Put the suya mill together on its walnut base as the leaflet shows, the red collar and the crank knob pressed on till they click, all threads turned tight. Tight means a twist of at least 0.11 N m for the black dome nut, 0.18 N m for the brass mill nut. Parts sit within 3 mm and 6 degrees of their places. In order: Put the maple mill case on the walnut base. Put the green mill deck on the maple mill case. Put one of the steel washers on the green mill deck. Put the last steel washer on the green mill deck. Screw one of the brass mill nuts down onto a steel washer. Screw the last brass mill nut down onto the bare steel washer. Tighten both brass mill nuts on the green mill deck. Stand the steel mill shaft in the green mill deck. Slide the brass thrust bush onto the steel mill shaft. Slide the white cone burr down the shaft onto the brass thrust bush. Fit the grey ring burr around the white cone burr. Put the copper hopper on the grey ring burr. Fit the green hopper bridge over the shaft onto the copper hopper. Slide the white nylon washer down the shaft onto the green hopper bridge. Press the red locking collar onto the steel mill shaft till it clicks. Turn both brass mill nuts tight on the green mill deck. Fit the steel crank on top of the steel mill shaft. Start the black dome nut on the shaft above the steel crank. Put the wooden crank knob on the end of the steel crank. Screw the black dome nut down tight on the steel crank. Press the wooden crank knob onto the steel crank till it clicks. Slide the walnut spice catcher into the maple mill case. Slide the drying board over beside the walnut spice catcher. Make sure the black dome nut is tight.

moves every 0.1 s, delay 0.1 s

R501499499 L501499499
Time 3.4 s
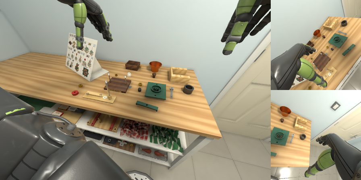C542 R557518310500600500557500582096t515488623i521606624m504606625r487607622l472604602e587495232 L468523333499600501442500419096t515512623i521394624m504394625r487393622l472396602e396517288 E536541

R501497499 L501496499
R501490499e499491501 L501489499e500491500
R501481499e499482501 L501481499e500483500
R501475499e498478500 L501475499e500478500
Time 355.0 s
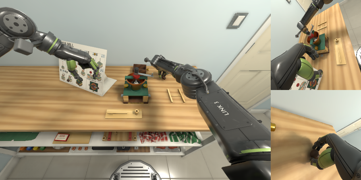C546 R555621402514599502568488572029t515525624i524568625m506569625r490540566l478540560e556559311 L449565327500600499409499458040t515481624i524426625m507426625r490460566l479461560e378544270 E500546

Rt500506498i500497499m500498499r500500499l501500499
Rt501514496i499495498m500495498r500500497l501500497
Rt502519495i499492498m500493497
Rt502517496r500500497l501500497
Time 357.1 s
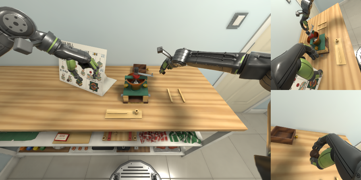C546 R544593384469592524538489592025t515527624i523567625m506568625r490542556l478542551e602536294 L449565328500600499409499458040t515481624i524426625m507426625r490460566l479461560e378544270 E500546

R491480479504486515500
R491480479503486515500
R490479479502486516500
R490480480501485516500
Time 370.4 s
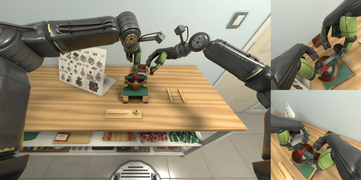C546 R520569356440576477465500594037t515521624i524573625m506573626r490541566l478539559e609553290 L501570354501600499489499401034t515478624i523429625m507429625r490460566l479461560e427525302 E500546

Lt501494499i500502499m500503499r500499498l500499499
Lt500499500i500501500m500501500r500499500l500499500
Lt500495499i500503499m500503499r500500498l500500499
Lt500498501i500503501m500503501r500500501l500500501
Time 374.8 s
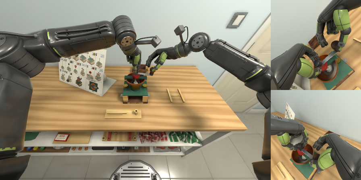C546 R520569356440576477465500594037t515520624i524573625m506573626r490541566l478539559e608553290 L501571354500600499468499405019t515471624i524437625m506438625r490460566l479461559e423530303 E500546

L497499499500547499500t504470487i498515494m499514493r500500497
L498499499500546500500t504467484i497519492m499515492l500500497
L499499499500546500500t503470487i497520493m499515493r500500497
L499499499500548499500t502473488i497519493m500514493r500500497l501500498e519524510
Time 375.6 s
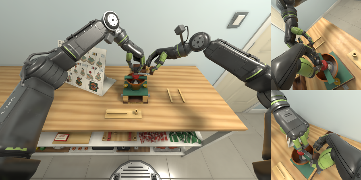C546 R520569356440576477465500594037t515521624i524573625m506573626r490541566l478539559e609553290 L500571354500600500401500513014t515467623i525437626m505440624r491460560l479460555e429547308 E500546

L498499498500476501500t500503500i500496500m500496500l500500501
L498499499501456501500t500506500i500494500m500493500r500500501l500500501
L499499499501451500500t500507501i499495500m501492501r500500502l500500502e470488490
L500498498501452500500i499498500m501495501
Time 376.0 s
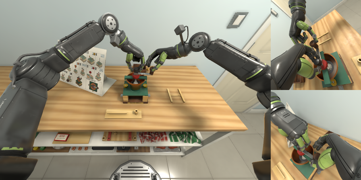C546 R520569356440576477465500594037t515521624i524573625m506573626r490541566l478539559e609553290 L500571354499600500404499473024t515472623i525431625m505434624r491460562l479460556e423547306 E500546

L501498498500452500500r500500502l500500502
L502498499500452499500r499500502
L502498499500451499500
L502498499500449500500l500501501
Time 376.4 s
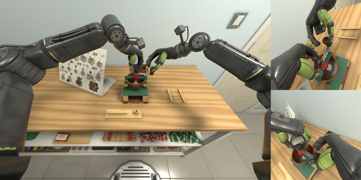C546 R520569356440576477465500594037t515521624i524573625m506573626r490541566l478539559e609553290 L501571354500600499446499416031t515476624i524430626m506431625r490460565l479460559e418538303 E500546

L501498499501460500500e523482502
L500498499501480500500
hold
hold
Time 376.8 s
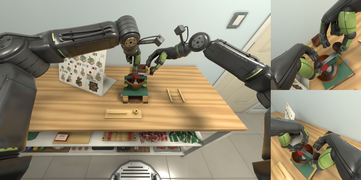C546 R520569356440576477465500594037t515521624i524573625m506573626r490541566l478539559e609553290 L501571354500600500489500401031t515476624i524430626m506431625r490460566l478461560e425531304 E500546

hold
hold
L501500497500501500500
L502500495500502500500t500495500i500506500m500505500
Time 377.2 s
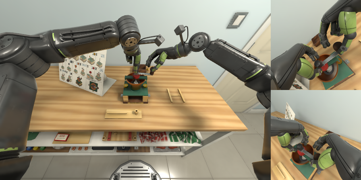C546 R520569356440576477465500594037t515521624i524573625m506573626r490541566l478539559e609553290 L501571354500600499489500401031t515476624i524430626m506431625r490460566l478461560e426531304 E500546

L501500496500503500500
L499500498500503500500t500495500i500506500m500505500
L498499499500503499500t500496500i500504500m500504500
L499499499500506499500t501492498i499504499m500504499l501500499
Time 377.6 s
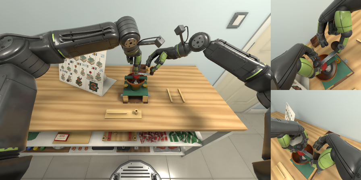C546 R520569356440576477465500594037t515521624i524573625m506573626r490541566l478539559e609553290 L502571353500600499485499401020t515471624i524436626m506436625r490460566l478461560e425531304 E500546

L498499498500523500500t502482494i498508497m500508496r500499498l501500497
L498500498499541500500t501485495i499506498m500507497r500500497
L497499499499548500500i499506498m500507497r500500497l501500497
L497499499500549500500t500483494i499508497m500509496r500500497l501499497
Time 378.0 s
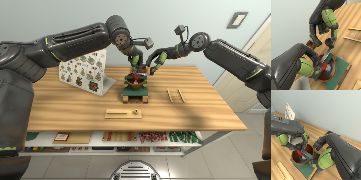C546 R520569356440576477465500594037t515521624i524573625m506573626r490541566l478539559e609553290 L502571353500600498445499416015t517468624i524439625m506437625r490460563l479461557e420536304 E500546

Rt501500500 L498500499501548499500t500479492i498510496m500511495r500500497e501519504
L498499499500548499500t501476490i498512495m500513494r500500497l500500498
L498499499500550500500t501475489i498513495r500499497l500500498
L499499499500550500500t500478491i498511496m499512495r500500498
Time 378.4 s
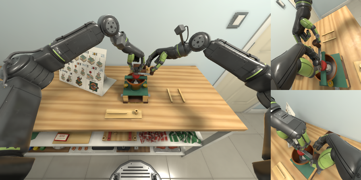C546 R520569356440576477465500594037t516521624i524573625m506573626r490541566l478539559e609553290 L501571353499600499403499474014t517467623i523439624m506437625r490460560l479460554e420544305 E500546

Rt499500500 L499499499500536499500t500491497i499504499m500505498r500500501l501500500
L499499498501518499500t500501500i500499500m500499500l500500501
L498499498501490500500t500503500i500497500m500497500
L498499498500463501500t500505500i500496500m500496500e471494493
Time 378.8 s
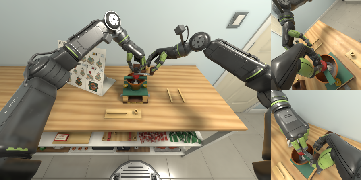C547 R520569356440576477465500594037t515521624i524573625m506573626r490541566l478539559e609553290 L501571353500600500401500515017t517468623i523437625m506435625r490460560l479460554e430547308 E500546

L498499498500451501500
L500498498501451500500m500498500
L501499499501452500500
L502499499501452500500
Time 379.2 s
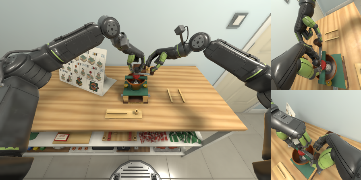C546 R520569356440577477465500594037t515521624i524573625m506573626r490541566l478539559e609553290 L501571353499600499415499448025t517472623i523434625m506431625r490460560l478460554e419543305 E500546

L502498499501451499500t498498501i500503500m500505500r500500506l500501506e508474497
L501498499500449499500
L500498499500456499500i500504500m500505500
L500498499501473500500t500499500i501500500m500501500
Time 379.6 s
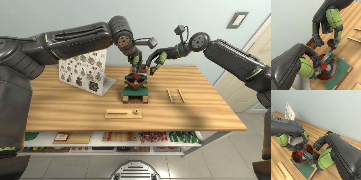C546 R520569356440576477465500594037t515521624i524573625m506573626r490541566l478539559e609553290 L502571353500600499472499404020t515471624i523436625m506435625r490460565l478461559e421533303 E500546

L500499499500498500500t501487496i499505498m500506497r500499499l501499499
L498500499499527500500t503473490i498511496m500512494r500500497l501500497
L497499499499545500500t504465484i498516494m499517492l501500497
L497499499500549500500t503468484m499517492r500500497l501500497e482521499
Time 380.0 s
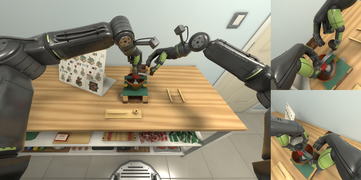C546 R520569356440576477465500594037t515521624i524573625m506573626r490541566l478539559e609553290 L501571353500600499460499408014t516467623i523439624m506437624r490460564l479461558e422533303 E500546

L498499499500549499500t503468485i497517494m499519492r500500497
L498499498500549499500t502469485i497516494r500500497l500500498
L498499499500548499500t501472487i497515494m500518492r500500497l500500498
L499500499500550500500t500476490i498512496m501513494l500500498
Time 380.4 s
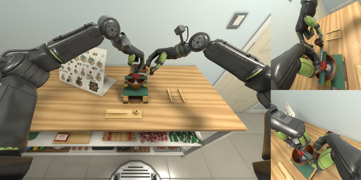C546 R520569356440576477465500594037t515521624i524573625m506573626r490541566l478539559e609553290 L501571353499600499409499459013t517466623i523439624m504437625r490460560l479461555e418542304 E500546

L499500499500549500500t500484494i499508497m501509496
L499500499500534499500t500494498i500503499m501503499r500500501l500500501
Lt500501500i500499500m499499500
L499500498500484501500t500503500i500497500m499497500e486496496
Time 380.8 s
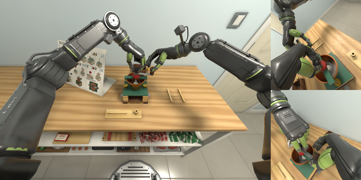C547 R520569356440576477465500594037t515521624i524573625m506573626r490541566l478539559e609553290 L501571353500600500401500516015t517467623i524438625m505436625r491460560l479461554e430547308 E500546

L499499498500460501500t500504500i500495500m499496500
L498498498501452500500t499508500i500493500m501494500r500500502l500500502
L499498498501452500500t499506501i500496501m502495500r500499504l500500503
L501498499501452500500i500498501m502498500e489478492
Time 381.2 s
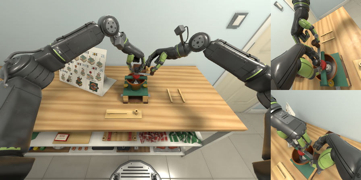C546 R520569356440576477465500594037t515521624i524573625m506573626r490541566l478539559e609553290 L501572353499600499408499461027t516474624i524432625m504431625r491460562l479461556e420544305 E500546

L502498499500452500500m501501500r500500502
L502498499500451499500r499500502l500500502
L502499499500450499500e521475500
L501498499501455500500
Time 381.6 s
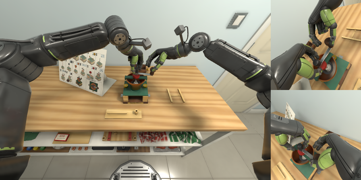C546 R520569356440576477465500594037t515521624i524573625m506573626r490541566l478539559e609553290 L501572353500600499458499409030t516476624i524431626m506430625r490460565l478461559e419534303 E500546

L500498499501474500500r500500501
hold
hold
L498499499500500500500
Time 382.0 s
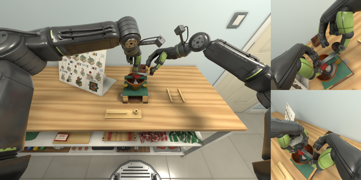C546 R520569356440576477465500594037t515521624i524573625m506573626r490541566l478539559e609553290 L502571353500600500489500401030t516476624i524431626m506431625r490460566l478461559e425528303 E500546

hold
Lt499495500i500505500m501505500
L500499499500501500500
L500499499500502500500t500495500i500506500m500505500
